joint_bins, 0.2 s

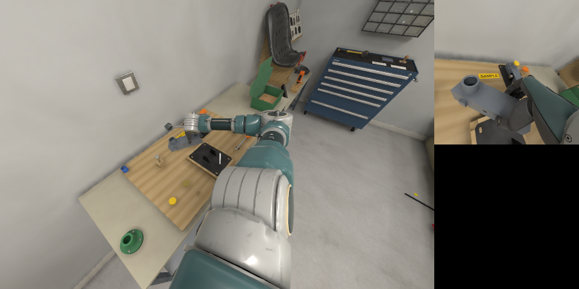R joints -25 70 11 101 32 -62 79, 431 -545 162, 9 3 -100, 53 -85 2, 50, tips 17 14 125, 20 79 125, 3 78 125, -12 78 121, -34 80 112. Torso joints 811. Base. Head -68 49. Camera 82 -80 750, 24 -61 -75, -93 -37 0

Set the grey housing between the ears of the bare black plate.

101 112 161 149 116 107 151 93 128 128 128 128 128 128 128 128 128 128 128 128 128 128 128 128 128 128 128 128 128
